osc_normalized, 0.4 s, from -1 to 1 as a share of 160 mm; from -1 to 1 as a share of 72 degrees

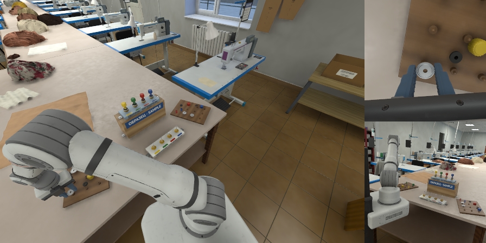R 409 488 48, 0 -1 -100, 30 -95 1, 29. Base. Camera -6 113 730, 61 -32 -73, -46 -89 0

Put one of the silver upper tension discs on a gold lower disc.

[0.056, -0.431, 0.202, 0.000, 0.000, 0.000, 0.70, 0.000, 0.000, 0.000]
